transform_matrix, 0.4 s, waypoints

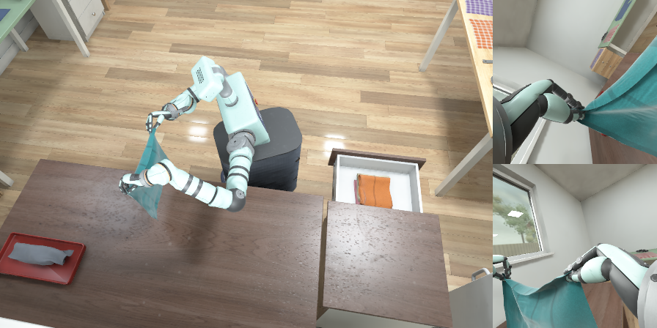R 477 131 1164, 52 81 -28, 82 -37 44, 0, tips 12 36 105, 21 40 105, 3 40 106. L 597 388 1166, 51 9 -86, -82 38 -44, 0, tips 12 -33 105, 19 -38 104, 5 -41 106. Base. Camera 269 1080 2284, -10 -52 -85, -97 26 -4
right matrix: -0.250 0.817 0.519 0.477 0.459 -0.371 0.807 0.131 0.852 0.440 -0.282 1.164; gripper: 0.000; thumb: 0.012 0.036 0.105; index: 0.021 0.040 0.105; middle: 0.003 0.040 0.106
left matrix: -0.283 -0.815 0.505 0.597 -0.922 0.377 0.092 0.388 -0.265 -0.440 -0.858 1.166; gripper: 0.000; thumb: 0.012 -0.033 0.105; index: 0.019 -0.038 0.104; middle: 0.005 -0.041 0.106
base: 0.000 0.000 0.000

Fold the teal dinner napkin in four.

right matrix: -0.254 0.808 0.531 0.478 0.462 -0.381 0.801 0.130 0.849 0.449 -0.277 1.165; thumb: 0.015 0.054 0.099; index: 0.017 0.031 0.101; middle: 0.004 0.033 0.103
left matrix: -0.280 -0.818 0.502 0.597 -0.924 0.372 0.090 0.388 -0.261 -0.438 -0.860 1.166; thumb: 0.015 -0.051 0.098; index: 0.016 -0.030 0.100; middle: 0.004 -0.034 0.102
